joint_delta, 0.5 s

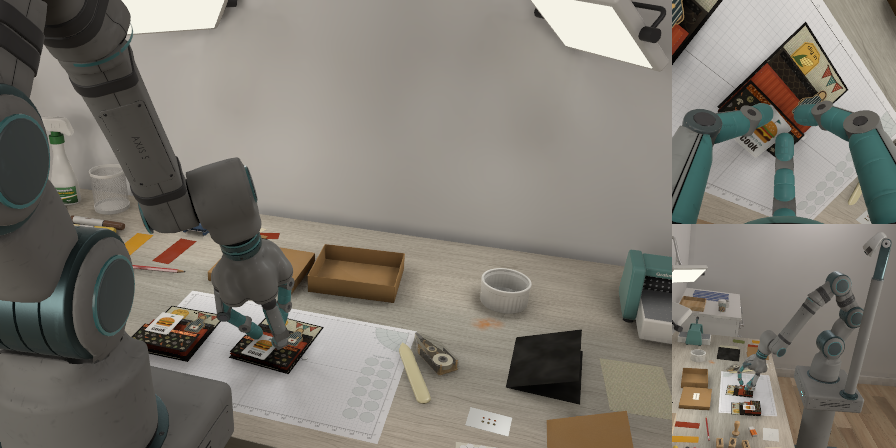R joints -7 -28 52 126 -27 15 107, 407 -47 795, 29 -8 -95, 24 -96 16, 27, tips 0 -24 179, 19 12 178, -20 12 179. Camera -411 -406 1408, 86 26 -43, 30 -95 1

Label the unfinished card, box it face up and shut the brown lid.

R505519485505522487455498t500501500i499499500m501498499
